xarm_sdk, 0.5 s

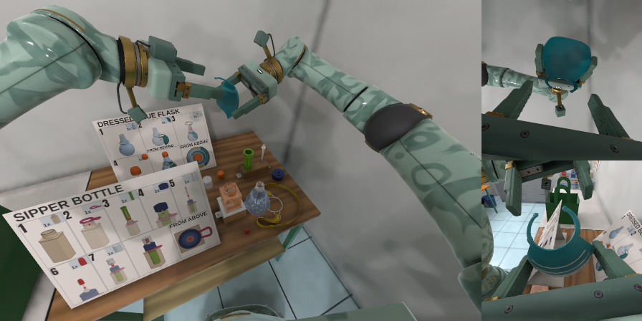R 548 -21 1204, -32 87 -38, 88 42 22, 90. L 514 19 1269, 46 -81 -37, 89 40 23, 85. Base. Camera 142 -9 1392, 70 -8 -71, -12 -99 0
right.set_servo_cartesian([548.1, -21.3, 1204.1, 149.9, -63.8, 143.0])
right.set_gripper_position(698)
left.set_servo_cartesian([514.3, 19.4, 1268.5, 148.2, 64.5, 84.9])
left.set_gripper_position(657)
base.move(0.0, 0.0, 0.0)

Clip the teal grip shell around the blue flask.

right.set_servo_cartesian([547.9, -21.2, 1204.4, 149.8, -63.8, 143.1])
right.set_gripper_position(621)
left.set_servo_cartesian([514.3, 18.8, 1268.7, 148.1, 64.5, 84.9])
base.move(-2.0, -18.2, -15.2)
